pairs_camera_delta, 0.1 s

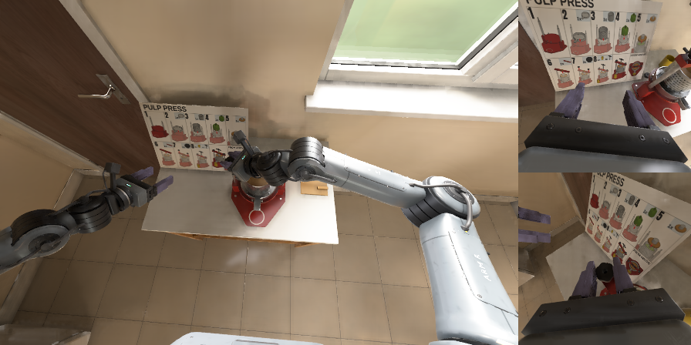R -98 -40 600, -65 -14 75, 56 -76 34, 31. L -330 12 612, 32 -41 85, 91 37 -16, 70. Base. Head 4 66. Camera 802, 0 -41 -91

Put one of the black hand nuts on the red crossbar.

R: position x=+0 y=+0 z=+1 rotation rx=+0.0 ry=+0.1 rz=-0.1 grip=+15 | L: position x=+0 y=+0 z=+0 rotation rx=-0.1 ry=+0.0 rz=-0.1
